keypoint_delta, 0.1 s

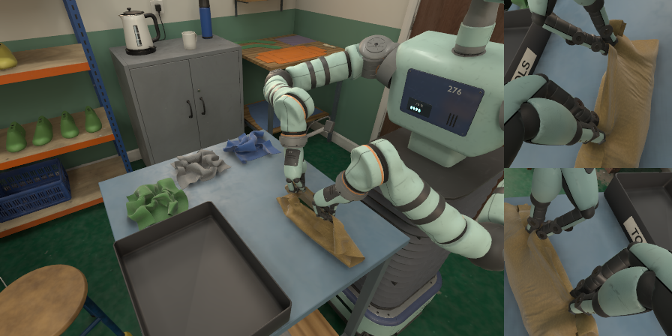R 121 472 541, 31 93 19, -39 31 -87, 0, tips 13 34 106, 19 43 106, 3 42 107. L 182 489 467, 31 93 19, 95 -29 -14, 0, tips 13 -37 105, 19 -44 106, 3 -41 106. Base. Camera 576, -1 60 80, 100 1 0

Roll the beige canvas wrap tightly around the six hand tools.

R487503492507496505508498505t503532484i496478488m501488493 L488502493507497504507498504t503469484i496522489m501510494 B500500500
